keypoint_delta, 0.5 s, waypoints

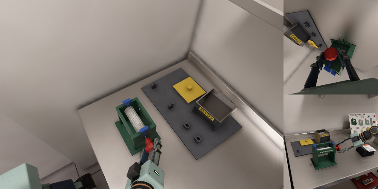R 14 616 189, 15 61 78, -67 64 -37, 50. Base. Camera 723, -3 83 56, 100 3 0

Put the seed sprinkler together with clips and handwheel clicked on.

R503502496490506497506491505 B500500500
